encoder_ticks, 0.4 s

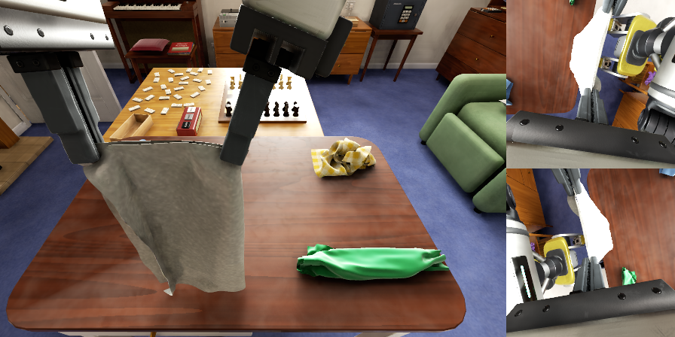R joints 102 23 -67 108 126 -90 8, 275 15 1146, -29 34 -90, 95 0 -31, 2. L joints 130 46 -98 115 142 -99 -17, 275 146 1147, -31 -7 -95, -95 0 31, 2. Torso joints 402. Base. Head 0 46. Camera 121 0 1277, 70 0 -72, 0 -100 0
3205,2308,1281,3281,3485,1020,2136,2,3522,2567,936,3351,3668,917,1852,2,402,0,0,2048,2048,2569

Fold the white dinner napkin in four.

3167,2321,1245,3291,3391,1041,2084,5,3489,2567,898,3364,3568,976,1818,4,402,0,0,2048,2048,2568
